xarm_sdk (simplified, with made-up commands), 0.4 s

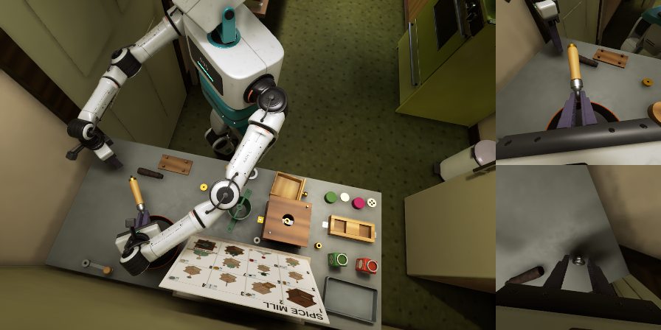R 584 -72 852, 0 0 -100, 15 -99 0, 47. L 580 223 913, -16 -65 -74, -97 23 0, 11. Base. Camera 408 559 1866, -25 -28 -93, -82 57 5
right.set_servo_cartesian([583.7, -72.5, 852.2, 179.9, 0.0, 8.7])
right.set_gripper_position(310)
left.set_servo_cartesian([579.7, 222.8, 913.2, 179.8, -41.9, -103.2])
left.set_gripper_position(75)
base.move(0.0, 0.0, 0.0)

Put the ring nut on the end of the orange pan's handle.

right.set_servo_cartesian([583.0, -72.9, 852.9, 179.9, 0.0, 8.7])
right.set_gripper_position(138)
left.set_servo_cartesian([579.2, 222.8, 915.1, 179.9, -42.4, -103.2])
left.set_gripper_position(1)
base.move(-0.1, 0.1, 0.0)
